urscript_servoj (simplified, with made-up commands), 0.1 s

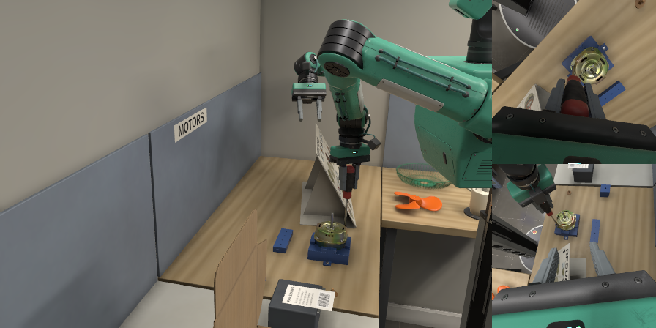R joints 84 86 -78 121 -52 72 -59, 434 -316 1213, 0 67 -74, 100 0 0, 50. L joints 113 -8 -117 114 -75 58 42, 342 -98 1056, -1 7 -100, 93 36 2, 29. Torso joints 770. Base. Camera 660 1187 1563, -1 -95 -32, -100 1 0
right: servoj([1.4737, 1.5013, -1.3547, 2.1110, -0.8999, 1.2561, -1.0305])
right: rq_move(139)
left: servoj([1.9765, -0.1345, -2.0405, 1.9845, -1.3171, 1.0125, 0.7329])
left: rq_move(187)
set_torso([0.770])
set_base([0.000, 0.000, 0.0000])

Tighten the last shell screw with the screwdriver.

left: servoj([2.0069, -0.1408, -2.0678, 1.9781, -1.2513, 0.9544, 1.1708])
left: rq_move(254)
